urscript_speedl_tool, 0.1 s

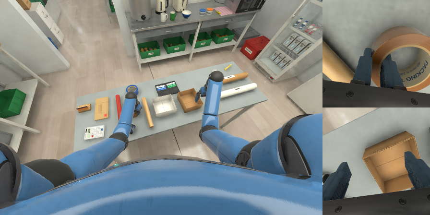R 306 697 462, 0 100 0, -100 0 -8, 94. L -202 858 440, 0 100 0, -90 0 43, 19. Base. Camera 893, 0 87 49, 100 0 0

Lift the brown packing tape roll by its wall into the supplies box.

speedl(in_tool([0.000, 0.000, 0.000, 0.00, 0.00, 0.00]), a=5) # right
rq_move(0) # right
speedl(in_tool([0.000, 0.003, -0.159, 0.00, 0.00, 0.00]), a=5) # left
rq_move(255) # left
set_base([0.004, 0.000, 0.00])
